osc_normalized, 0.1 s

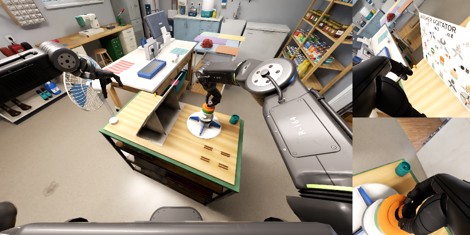R 643 -196 215, 1 17 -98, -5 -98 -17, 20, tips 12 23 104, 20 55 105, 5 55 105, -9 35 47, -18 36 43. L 574 283 352, 1 -1 -100, -90 43 -1, 80, tips 12 7 104, 20 -86 105, 6 -85 105, -8 -34 55, -18 -33 50. Base. Head 0 49. Camera 134 1 669, 66 0 -75, 0 -100 0

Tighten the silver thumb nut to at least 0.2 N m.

[0.000, 0.000, 0.000, -0.002, 0.001, 0.229, 0.47, -0.003, -0.006, 0.001, 0.002, 0.009, 0.001, 0.000, 0.011, 0.001, 0.000, 0.000, 0.000, 0.000, 0.000, 0.000, 0.000, 0.000, 0.000, 0.000, 0.000, 0.000, -0.98, 0.000, 0.000, 0.000, 0.000, 0.000, 0.000, 0.000, 0.000, 0.000, 0.000, 0.000, 0.000, 0.000, 0.000, 0.000, 0.000, 0.000, 0.000, 0.000, 0.000]
